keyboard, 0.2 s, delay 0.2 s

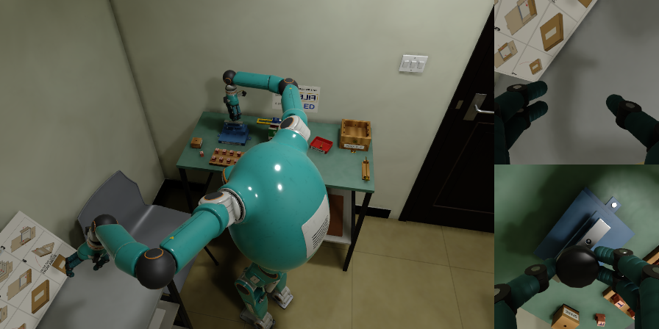R -122 1120 1504, 0 100 0, 51 0 -86, 35, tips 0 -26 145, 12 25 146, -12 25 146. L -588 1033 569, -54 83 -14, 72 54 43, 60, tips 0 40 145, 12 -38 147, -12 -38 146. Base. Camera 1257, -3 70 71, 100 4 0

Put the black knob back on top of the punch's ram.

R> f1 x15
